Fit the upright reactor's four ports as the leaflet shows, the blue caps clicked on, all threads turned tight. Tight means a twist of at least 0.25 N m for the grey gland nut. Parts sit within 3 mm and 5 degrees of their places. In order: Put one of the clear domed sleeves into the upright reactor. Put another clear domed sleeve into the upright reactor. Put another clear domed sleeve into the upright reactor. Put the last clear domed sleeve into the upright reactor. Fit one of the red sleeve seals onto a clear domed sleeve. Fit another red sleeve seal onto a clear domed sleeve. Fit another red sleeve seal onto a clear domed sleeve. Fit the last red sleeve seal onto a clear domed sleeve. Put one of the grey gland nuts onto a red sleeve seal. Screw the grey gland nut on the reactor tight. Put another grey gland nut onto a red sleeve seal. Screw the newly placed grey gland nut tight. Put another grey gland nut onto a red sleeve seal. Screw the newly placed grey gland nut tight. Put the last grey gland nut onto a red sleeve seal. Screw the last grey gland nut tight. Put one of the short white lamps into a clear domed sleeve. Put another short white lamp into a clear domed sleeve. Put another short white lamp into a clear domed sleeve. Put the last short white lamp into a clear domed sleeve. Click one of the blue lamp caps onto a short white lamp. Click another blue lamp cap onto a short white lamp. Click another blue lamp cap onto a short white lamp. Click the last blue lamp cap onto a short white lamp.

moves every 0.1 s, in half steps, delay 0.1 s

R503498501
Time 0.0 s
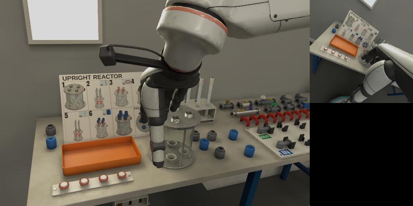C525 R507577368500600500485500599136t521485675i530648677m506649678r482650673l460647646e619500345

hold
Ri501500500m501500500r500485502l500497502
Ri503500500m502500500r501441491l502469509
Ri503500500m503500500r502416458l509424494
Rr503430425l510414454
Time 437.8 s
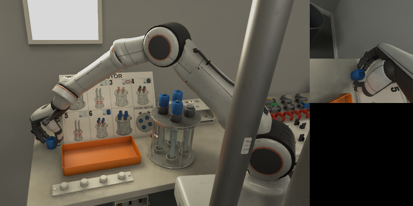C525 R406655471507598519407500537045t521533676i534599678m509600677r486557594l470555585e514537412

Rt500503500i500496500m500496500
Rt500503500i500496500m500496500
Rt500503500i500496500m500496500
Rt500503500i500496500m500496500
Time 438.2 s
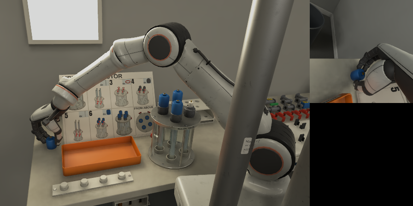C525 R406655471507598519407500537036t521537676i534594678m509595677r486557594l470555585e514537412

Rt500499500i500501500m500496500
Ri500501500m500496500
Rt501515497i499493498m500495498r500500498l500500498
Rt502529492i498486496m499490496r500500496l501500496
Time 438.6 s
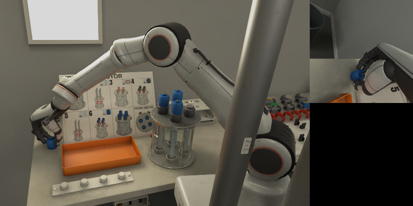C525 R406655471507598519407500537035t521536676i534594678m509591678r486557594l470555585e514537412

Rt502522495i499490498m500493497r500500496
Rt502522494i499489497m500491496r500500496l501501496
Rt502526492i498486496m500488495r500500496l501501496
Rt502528491i498485496m499487495r500500496
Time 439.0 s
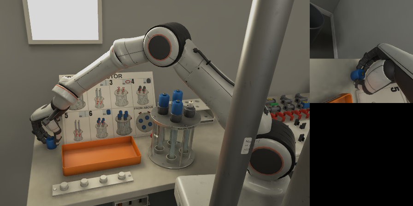C525 R406655471507598519407500537030t522540676i534592678m509591677r486557588l470556580e514537412

Rt503529491i498484496m499486495r500501496l500501497
Rr499501496l500501497
R502494499r499501496l500501497
R502478499i497485495r499501497l500501497
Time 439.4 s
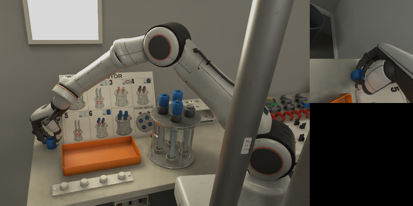C525 R406655471507598519407500537030t521540676i535591678m509591677r486558583l470557575e514537412

R502456499500504500500
R502430499500510500500t503531490i497484495m500486494r500502498l500501498
R502410499500516500500t503533489i497483495m500485494l500501499
R508398498502520499500t504537487i497481494m499483493r500502499
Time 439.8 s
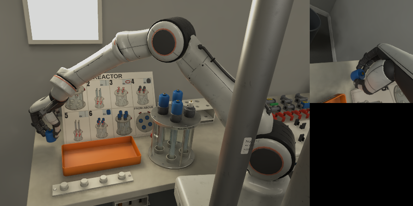C525 R406641471508598518410499544030t521540676i534591678m509591677r486559580l469559573e517531410

R519396497501524497500t504541485i497479493m499481492r499502499
R542408499499524498500
R566420498500524500500
R584436498500524500500
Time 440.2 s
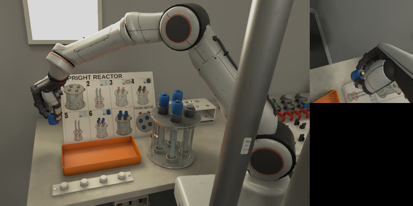C525 R415621471511598517419499559029t521541676i534591678m509591677r485561580l469559572e526521404

R591450499501522497500
R596458499500520496500
R597458498498520496500
R599456498498522496500
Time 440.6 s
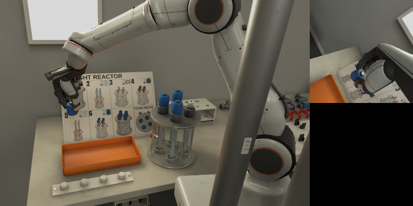C525 R436611471513598515430499571029t521541676i534591678m509591677r485561580l469559572e541511399

R597456498500522496500
R596458499501522497500
R598458500499522498500
R600456499498522496500
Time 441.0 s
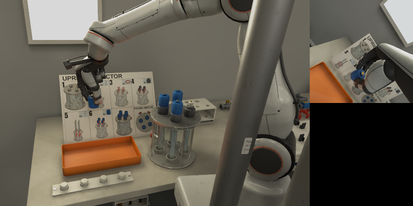C525 R456602471515598512442499582029t521541676i534591678m509591677r485561580l469559572e556504392

R600456499498522496500
R597458498500520496500
R597458498500520496500
R598456500498522496500
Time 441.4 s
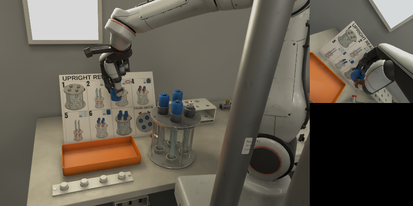C525 R478593470517598510456499590029t521541676i534591678m509591677r485561580l469559572e571501385

R598456500498522496500
R597458498498522496500
R596458499500522496500
R598458500500522496500
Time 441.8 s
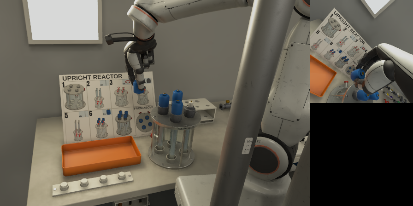C525 R499584470519598506471499596029t521541676i534591678m509591677r485561580l469559572e583500376

R601456501499520498500
R598458500499520498500
R598458500498522496500
R600462499500524496500t505541484i496478492
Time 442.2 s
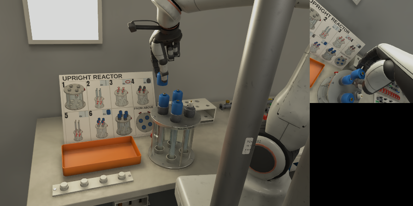C525 R517576470519598503485500599029t521541676i534591678m509591677r485561580l469559572e591502368

R600470499500524496500
R597492501498528496500
R590520502498532496500
R568554502500530496500
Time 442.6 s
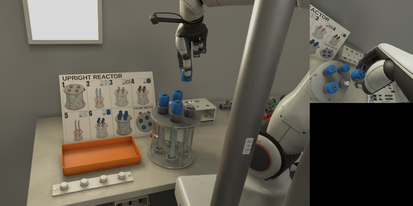C525 R541573470519598498508500600029t521541676i534591678m509591677r485561580l469559572e596505358

R543574501500528496500
R522570500498522496500
R508550503501512497500
R503528501501506497500
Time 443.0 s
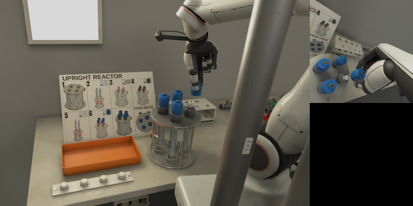C525 R547587470520598495524500597029t521541676i534591678m509591677r485561580l469559572e594504360

hold
R502500499500500500500
hold
R499500498
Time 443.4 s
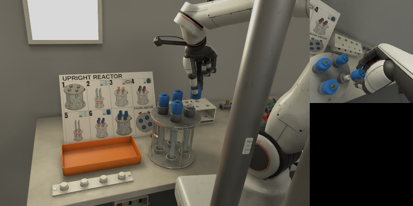C525 R547588470520598495525500597029t521541676i534591678m509591677r485561580l469559572e593504360

R488506495503500505500
R481516489504500512500
R486530489503500510500
R494538496503500505500
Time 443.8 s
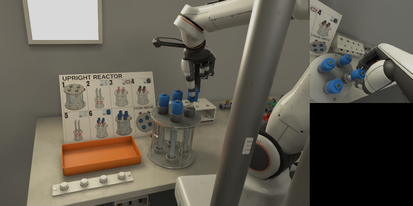C525 R544591469515599497525500597029t521541676i534591678m509591677r485561580l469559572e594504360

R500536500
R502530499
R502516499
hold
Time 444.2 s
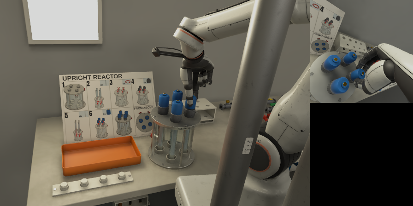C525 R543598469514599497525499597029t521541676i534591678m509591677r485561580l469559572e594504361

hold
hold
R500498500500498500500t502521494i498488497m500490496
Rt501500500i500499500m500499500
R501500497498496501500t500499500i500501500m500501500
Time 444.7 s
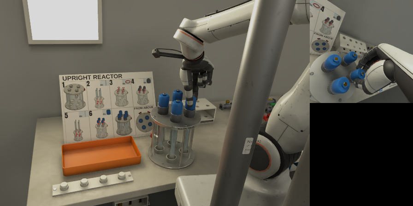C525 R543598469514599498524499597030t521540676i534592678m509591677r485561580l469559572e594504361

Rt500499500i500502500m500501500
R501500497500498500500t500499500i500502500m500502500
R500500500500496500500t500498500i500502500m500502500
Rt500492500i499508500m500508500r500497504l501498503
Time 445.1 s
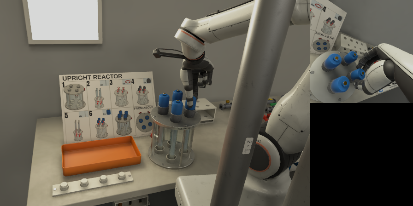C525 R543599468514599498521499598036t522538676i534595678m509594678r485561580l469559572e594504360

Ri499508500m500510500r501495505l501496505
Ri500505500m500507500r500498508l501497507
Rm500502500r500499505
Rm500499500r500500504l501500503
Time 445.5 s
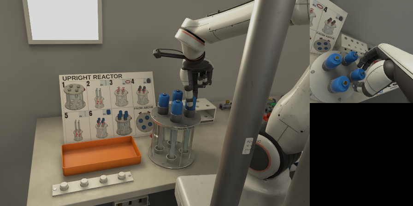C525 R543599468514599498521499598051t521531676i534602679m509603678r486557588l469556579e594504360

Rr500500503l501500502
Rr500500503l501500502
R500500500r500500503l500500503
Rr500500503
Rr500500503l500500502
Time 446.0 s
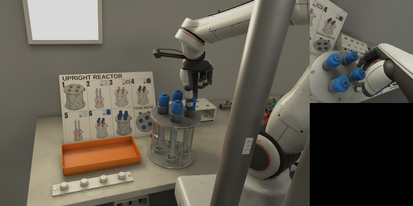C525 R543599468514599498521499598051t521530676i534602679m509602678r486557592l469555583e594504360

hold
Rl501500501
R500490500
R498474501
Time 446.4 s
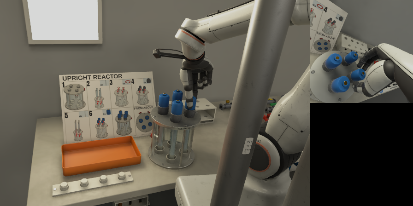C525 R543598468514599498521499598051t521530676i534602679m509602678r486557594l470555584e594504360

R498460501501504502500
R500454500500508504500
R503460501503516510500
R507478501504528516500
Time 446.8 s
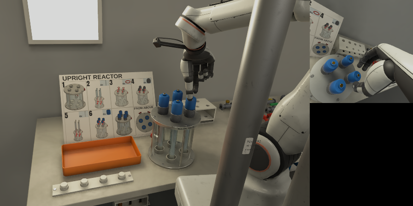C525 R542589469510599498527499596051t521530676i534602679m509602678r486557594l470555584e596505358

R511494499504532516500
R509504500504524512500
R504516500504514507500
R502534499
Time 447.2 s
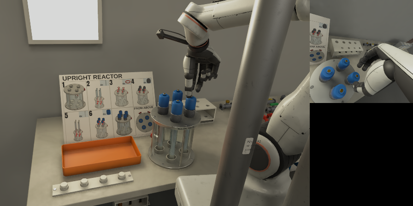C525 R543589469500600500544500590051t521530676i534602679m509602678r486557594l470555584e596505357

R502542499
R501538502
R502526499
R502512499
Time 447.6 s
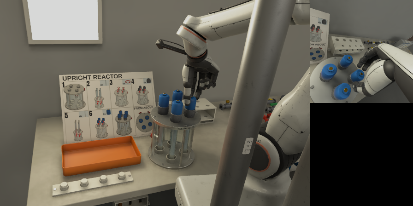C525 R543598469500600500545500589051t521530676i534602679m509602678r486557594l470555584e594504359

hold
hold
Rt500502500i500495499m500497500
Rt500505500i500493499m500495500
Ri500494500m500495500
